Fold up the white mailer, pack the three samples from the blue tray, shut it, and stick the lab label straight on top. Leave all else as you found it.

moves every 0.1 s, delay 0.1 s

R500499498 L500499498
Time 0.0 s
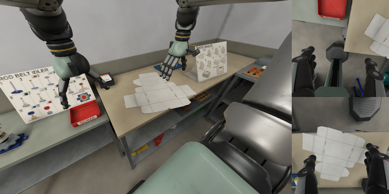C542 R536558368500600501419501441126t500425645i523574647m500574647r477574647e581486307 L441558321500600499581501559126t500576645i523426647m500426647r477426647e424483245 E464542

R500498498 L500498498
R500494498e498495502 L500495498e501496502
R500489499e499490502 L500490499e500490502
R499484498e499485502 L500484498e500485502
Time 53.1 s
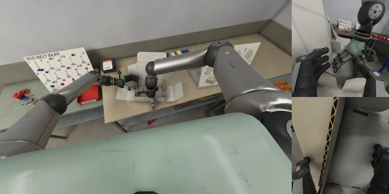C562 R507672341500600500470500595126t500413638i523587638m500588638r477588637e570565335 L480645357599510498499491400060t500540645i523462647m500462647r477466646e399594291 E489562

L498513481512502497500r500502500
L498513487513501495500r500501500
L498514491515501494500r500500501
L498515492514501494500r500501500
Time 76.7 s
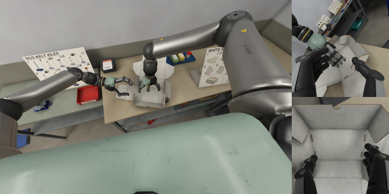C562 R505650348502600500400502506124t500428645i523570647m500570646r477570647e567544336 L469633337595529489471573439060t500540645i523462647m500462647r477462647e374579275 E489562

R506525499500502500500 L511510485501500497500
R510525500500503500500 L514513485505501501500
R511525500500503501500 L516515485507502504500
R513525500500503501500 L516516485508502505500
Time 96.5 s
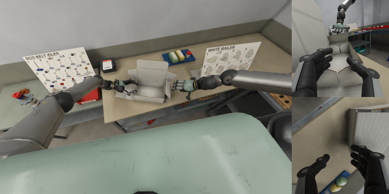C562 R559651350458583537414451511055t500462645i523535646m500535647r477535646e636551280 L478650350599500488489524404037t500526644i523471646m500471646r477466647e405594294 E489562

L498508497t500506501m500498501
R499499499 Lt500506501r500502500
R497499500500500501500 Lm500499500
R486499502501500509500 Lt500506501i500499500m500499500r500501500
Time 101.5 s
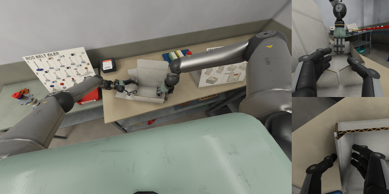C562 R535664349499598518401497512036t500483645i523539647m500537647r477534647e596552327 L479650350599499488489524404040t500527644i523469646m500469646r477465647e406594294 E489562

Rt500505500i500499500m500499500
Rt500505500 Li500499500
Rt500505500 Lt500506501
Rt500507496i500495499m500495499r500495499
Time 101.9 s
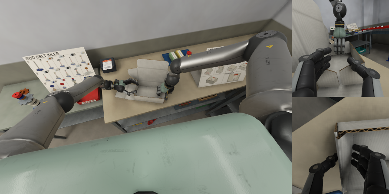C562 R535664349499598518401497512031t500489646i523539647m500537647r477535647e596552327 L479650350599499488489524404042t500527644i523468647m500468647r477465647e406594294 E489562

Rt500515492i500490499m500490499r500489498
Rt500521488i500485498m500485498r500485497
Rt500519489i500487498
Rt500519490i500488498m500487497r500486497
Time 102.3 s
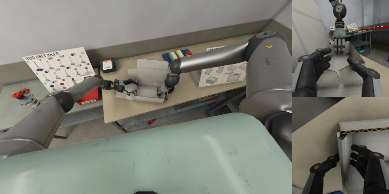C562 R536665349500598518401498512022t500493643i523534647m500533647r477531646e596553327 L479650350599499488489524404042t500528644i523468646m500468647r477465647e406594294 E489562

Ri500489498
R498499500500500500500
Rt500516492
hold
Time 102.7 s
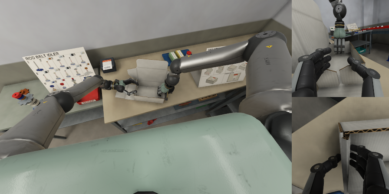C562 R536665349500598518401498512018t500495642i523532646m500531646r477530646e596553327 L478650350599499488489524404042t500528644i523468646m500468647r477465647e406594294 E489562

hold
R499498500
R501498500
R503499499
R504499499t500513493m500489498r500487497
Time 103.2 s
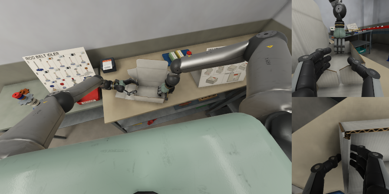C562 R537665349500598518401498512017t500497642i523532646m500531646r477530646e597552326 L479650350599499488489524404042t500528644i523468646m500468647r477465647e406594294 E489562

R505499499t500514493i500489497m500487497r500486496
R506500499t500512494i500488497r500485496
R505500499
Rt500509496m500487497r500484496
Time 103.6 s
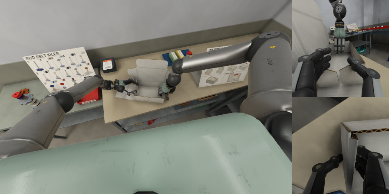C562 R538665349500598518401497512013t500500640i523531646m500531646r477530646e599552325 L479650350599499488489524404042t500528644i523468646m500468647r477465647e406594294 E489562

hold
hold
R505500499
R507500499t500508496
R507500499
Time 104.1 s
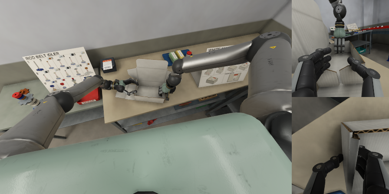C562 R538665349500598518401498512012t500500641i523531646m500530646r477529646e599552325 L479650350599499488489524404042t500528644i523468646m500468647r477465647e406594294 E489562

R506499499
Rt500507497
R504500500t500508497i500488497m500486496r500484496
R504500500 L499508496
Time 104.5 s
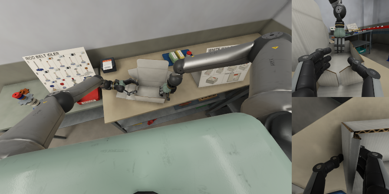C562 R539664349500598518401497512011t500501641i523530646m500530646r477529646e600552325 L479650350599499488489524404042t500528644i523468646m500468647r477465647e406594294 E489562

hold
hold
R503500498506501499500
R503500497513501498500t500506497r500484495
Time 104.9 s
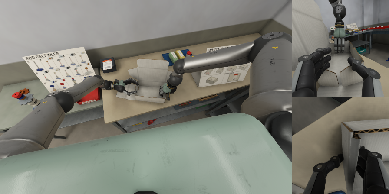C562 R540664349500598518401498512011t500501641i523530646m500529646r477529646e600552325 L479650350599499488489524404043t500528644i523468646m500468647r477465647e406594294 E489562

R503501496515500498500
R502501497516500499500e499507499
R502500497516501499500
R502500497515501498500e498514500
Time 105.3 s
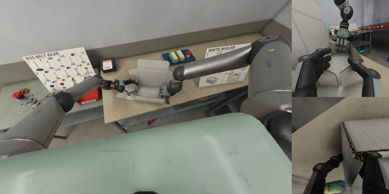C562 R540665348502592540401497511010t500500642i523528645m500527646r477526646e600556325 L479650350599499488489524404043t500529644i523468646m500468647r477465647e406594294 E489562

R503500498510500498500t500509496i500492499m500489497r500487496
R503500499
hold
hold
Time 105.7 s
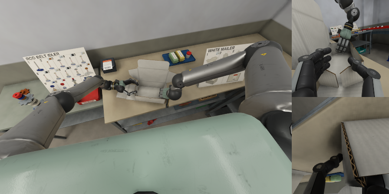C562 R540665348504587550401498511010t500499642i523528645m500527646r477525646e599559324 L479650350599499488489524404043t500529644i523468646m500468647r477465647e406594294 E489562

L504501497500500502500r500503500
L508493497501499504500t500507501i500497500m500497500r500501500
Rt500511495i500490499m500488497r500487496 L507484497501498512500t500510501i500495500m500495500r500497500
L503475497502497521500t500508500i500494500m500494500
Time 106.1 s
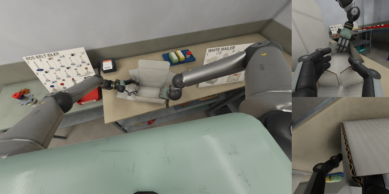C562 R540665348504587550401498511010t500499643i523527645m500526646r477525646e600559324 L480649350599503489489524404046t500531645i523468646m500468647r477466647e404594292 E489562

L502475497506497525500r500496500
Rt500513494r500488496 L505479498510498525500
L512489499516503521500
L518496501521508518500t500501500
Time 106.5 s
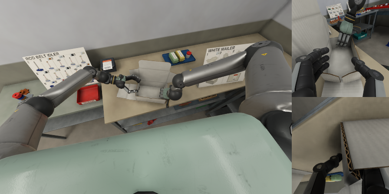C562 R541665348504586550401498511009t500498644i523526646m500525646r477524646e600559324 L483640349591540495481530407059t500539645i523462646m500462647r477462647e388587286 E489562

L522500502523512516500e508481520
L522501501523514515500e511479522
L521501500522515515500e516480523
L521500500520516515500
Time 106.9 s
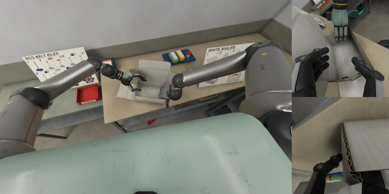C562 R540665347504587550401498511009t500499644i523526646m500525646r477524646e599559323 L490640350580560497459550424060t500539645i523462646m500462647r477462647e390580291 E489562

L522501501518517514500
L522502503516516513500
L522502505513515511500
L522501505511515509500
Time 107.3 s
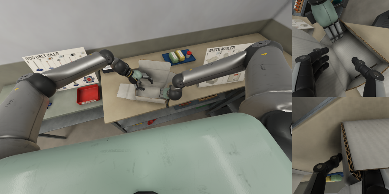C562 R540665348504587550401498511009t500499644i523526646m500525646r477524646e599559324 L499642351564576498432556453060t500539645i523462646m500462647r477462647e400572301 E489562

L522501506510515509500
L522501506509515508500
L522502506508515508500
L521502506508515508500
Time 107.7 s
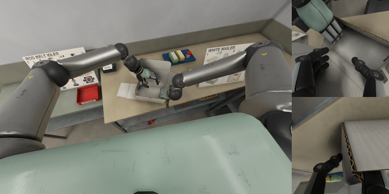C562 R540665347504587550401498511009t500499644i523526646m500525646r477523646e599559324 L509643354553585496417551479060t500539645i523462646m500462647r477462647e415566309 E489562

L522502506508515507500
L521503505506514507500
Rt500514493i500490497m500489496 L521506502504509505500
L520510499502504502500
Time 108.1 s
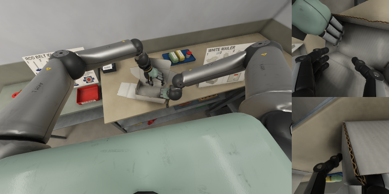C562 R540665347504587550401498512009t500498644i523526646m500524646r477522645e599559324 L518645357542590494410543504060t500539645i523462646m500462647r477462647e433560313 E489562

L511508497501502501500
hold
L499499499
hold
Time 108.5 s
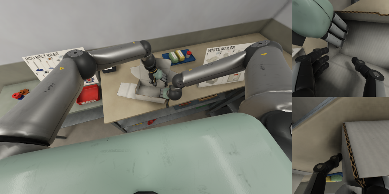C562 R540665347504587550401498512008t500498644i523526645m500524645r477522645e599559324 L524648357540592494409540509060t500539645i523462646m500462647r477462647e441560314 E489562

hold
hold
L505503499500502500500
L510506500500504500500
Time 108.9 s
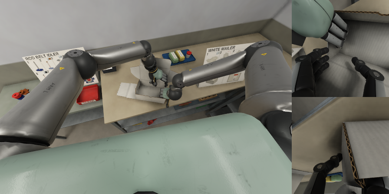C562 R540665347504587550401498512008t500498644i523526645m500524645r477522645e599559324 L524648357540592494409540509060t500539645i523462646m500462647r477463647e441560314 E489562

L507508500
L502509500r500498500
R499500498 L498510499500500500500
L496509500r500498500
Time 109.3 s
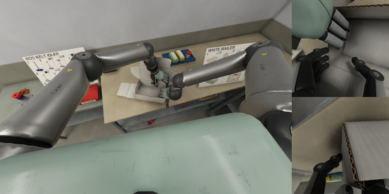C562 R540665348504586550401498512008t500498644i523525645m500524645r477522645e599559324 L527652358540591493410541512060t500539645i523462646m500462647r477462646e446562313 E489562

R499501498 L495511500
R499502498 L494515500
R499502498 L494518501i500503501m500503500r500502501
R498502499t500514493m500491498r500490498 L494520502r500504501
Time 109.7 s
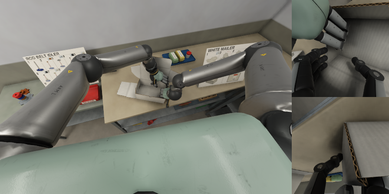C562 R541666348504586550401498512004t500500644i523523645m500522645r477520645e599559325 L526653358543590492411543514064t500539645i523458646m500458646r477457646e446564314 E489562

L494520502i500506501m500506501r500507501
Li500508501m500508501r500508501
Li500510501m500510501r500511500
Li500511501m500512501r500512500
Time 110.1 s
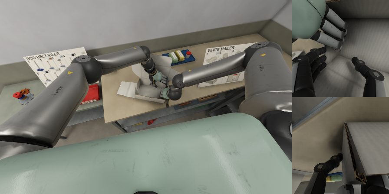C562 R541666349504586551401498512004t500499644i523523645m500521645r477520646e600560325 L526654359545589492412546514066t500539645i523456646m500455646r477455646e444565314 E489562

Li500512501m500513501r500513500
Li500513501m500514501r500514500
Rt500511494i500495499m500494498r500493497 Li500514501m500515501r500515500
R498501499t500504498i500498500m500498499r500498499 Li500514500m500515501r500516500
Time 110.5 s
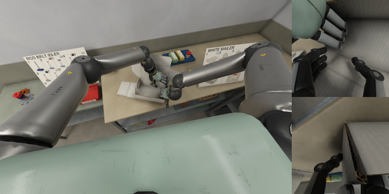C562 R541666349504586551401498512004t500499644i523523645m500521645r477520646e599560325 L526654359546588492413547514064t500539645i523458647m500458646r477457647e444565314 E489562

R497501499t500499500i500501500m500501500r500501500 Li500515500m500515501r500516500
R496501499 Lm500515500r500516499
R496500500499500501500t500499500i500502500m500501500r500501500 Li500514500m500515500r500516499
R496499499496501501500m500501500 Li500514500m500515500r500516499
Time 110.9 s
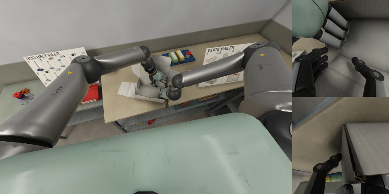C562 R540666349504586550401498512009t500496645i523524645m500522645r477521646e599560326 L526654359546588492413547514062t500539645i523460647m500460647r477459647e444565315 E489562

R496498497494503500500t500499499i500504500m500503500r500503500 Lm500515500r500516499
R496497495492504500500t500493499i500508501m500507501r500507501 Li500514499m500515500r500516498
R496494495492504500500t500484498i500512501m500511501r500511500 Li500514499r500516498
R497485494492503502500t500481498i500513501m500513501r500513500 Lr500517498
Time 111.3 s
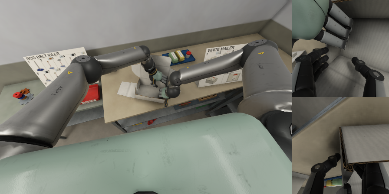C562 R538665347506591542401498516018t500491645i523529645m500527646r477525646e597559327 L527653359546588492413547514061t500539645i523461647m500461647r477460647e445565314 E489562

R499475492491501504500t500479499r500509500 Li500514499m500515500
R501468491490500506500t500487500m500505500r500504500 Lm500515499
R503467490490499507500t500494501i500501500m500501500r500500501
R506475490490499509500t500498501i500499500m500499500r500498500 Li500514499r500517498
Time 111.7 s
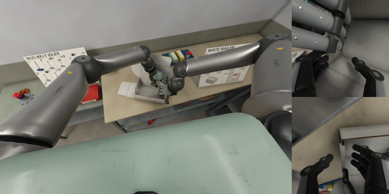C562 R538653343499595530402494518048t500471644i523540646m500537646r477535646e602553325 L527653359546588492413547514060t500539645i523462647m500461647r477461647e445565314 E489562

R509483491489499511500i500498501m500498500r500497500
R512492493491499510500i500497501m500497500r500497500 Li500514499m500515500
R513500495494499507500i500497500m500497500r500497500 Lr500517498
R509507498497499504500i500497500m500497500r500497500
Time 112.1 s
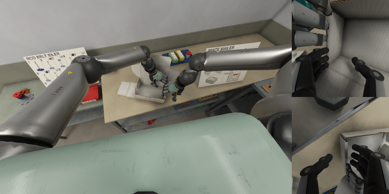C562 R541647338485598516403482518048t500470645i523538647m500535647r477532647e616549313 L527653359546588492413547514060t500539645i523462647m500462646r477461647e444565315 E489562

R503511500i500497500m500497500r500497500
R499512501i500497500m500496500r500497500e498503502 Lr500517497
R499512501i500497500e496500504 Li500513499
R501509501i500497500m500497500e497501502
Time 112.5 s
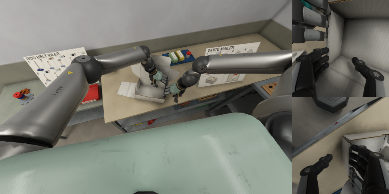C562 R542651338482597515404479518044t500470645i523534646m500531646r477529646e620550310 L527653360546588492413547514060t500539645i523463647m500462647r477462647e445565315 E489562

R502508500i500497501m500497501r500499500
hold
Rm500497501
Rm500496501 L493517500i500512499
R502509500 L494502501500499508500m500513500
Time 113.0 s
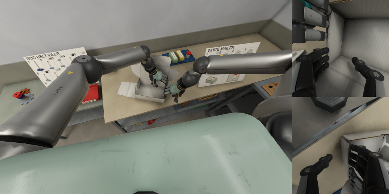C562 R542651338481597515404478518043t500470645i523533646m500531646r477528646e620550309 L527653360546588492413547514059t500539645i523463646m500463647r477462647e445565315 E489562

R502510500i500497500 L493485501500499507500e503482504
R503511500 L483476501498496504500r500506499
Ri500497501m500496502r500499501 L473474499496491499500i500494501m500496500r500490502
R502510499 L465483495492484494500i500490501m500490500r500487502
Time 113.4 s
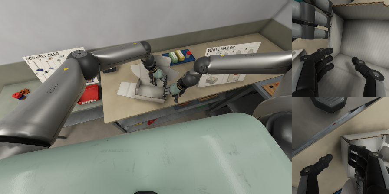C562 R542651337479597515404477517043t500470645i523533646m500530646r477528646e620550307 L523648359542590492410543511048t500540645i523473646m500474647r477476644e441560314 E489562

R502510499499501496500m500495502 L463491491489478490500i500490501m500489500r500489502
Rr500500501 L463496490486476489500i500494500
R503511499 L465497491485477489500r500497500
L468497492484478488500
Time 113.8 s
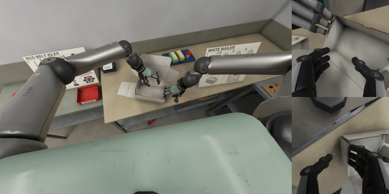C562 R542651337479597515404477517041t500470645i523531647m500529646r477526647e621550307 L507642356557582494420554473059t500540645i523463647m500463647r477463647e411569308 E489562

L472498494482480487500m500499500e462519477
Rr500502500 L474498497480482486500
L477498499480484486500
Ri500499500 L478499500478484486500
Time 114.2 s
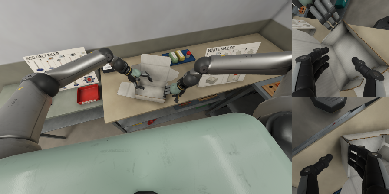C562 R542650337479597515404477517042t500470645i523532647m500529647r477527647e621550307 L496641354571570493441555441059t500540645i523462647m500463647r477462647e400575301 E489562

L479499500477485486500
L480499499478487487500
L481500499478489487500
Rr500502500 L483502500480492486500
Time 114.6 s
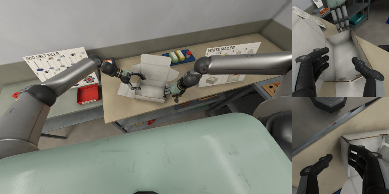C562 R542650337479597515404477517042t500470645i523532647m500529647r477528647e621550307 L486639353587548491470537412060t500540645i523462647m500462647r477462647e394585293 E489562

L489504500484496485500
Rr500501500 L494508499489500484500
Rr500499500 L498511500494503483500
L501512501496503483500
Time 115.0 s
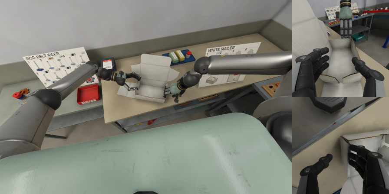C562 R542650337479597515404477517041t500470645i523532646m500529646r477529647e622550307 L482641353596524486481522404060t500540645i523462647m500462647r477462647e402588296 E489562

L501511501497502484500
Ri500500501 L500513500499502487500
L499515499500502492500
L500516498499501496500
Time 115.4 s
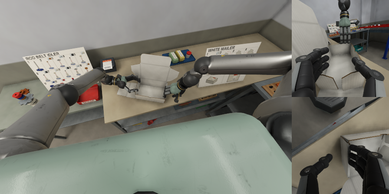C562 R542650337479597515404477517042t500470645i523532647m500529646r477528647e621550307 L482646354599504483483523404060t500540645i523462647m500462647r477462647e414589300 E489562

L500515499
L500512499
hold
Ri500499500
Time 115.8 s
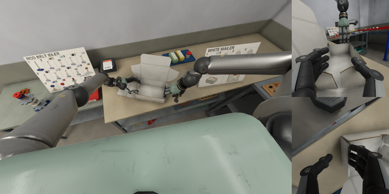C562 R542651338480597516404477518042t500470645i523532647m500530647r477528647e621550308 L482649355598499482483523404057t500537645i523462647m500462647r477461646e422592302 E489562

Lt500504500r500501500
Rm500496501 Lt500505500
Lt500506500
Lt500507500r500498500
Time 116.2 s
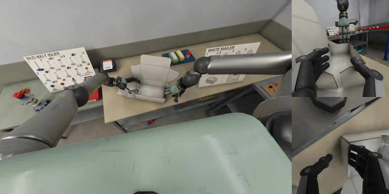C562 R542651338480597515404477518042t500470645i523532647m500530647r477528647e621550308 L482649355598500482483524404056t500536645i523462647m500462647r477464646e422592302 E489562

Ri500499500m500495500 Lt500500501i500502500m500502500r500501500
Lt500497500i500505500m500505500r500505500
hold
Li500505500m500505500
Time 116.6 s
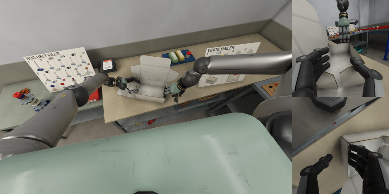C562 R542651338480597515404477518042t500470645i523532646m500530646r477528647e621550308 L482650355598500482483524404052t500533645i523464647m500464647r477467646e422592302 E489562

Lt500496500i500502500m500502500r500501500
Lt500490498i500506499m500506499r500504499
Lt500490498i500506499m500506499r500505499
Lt500495499r500502500
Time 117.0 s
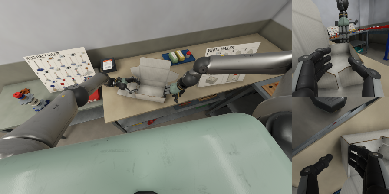C562 R542651338480597516404477518042t500470645i523532646m500530646r477528646e621550309 L482650355598500482483525405039t500526644i523470646m500470646r477472646e422592302 E489562

Rm500495501 Lt500501500i500502500m500501500r500500501
L500508498497500501500t500504501i500499500m500499500r500499500
Lt500506501r500498500
R503513499 Li500498500m500498500
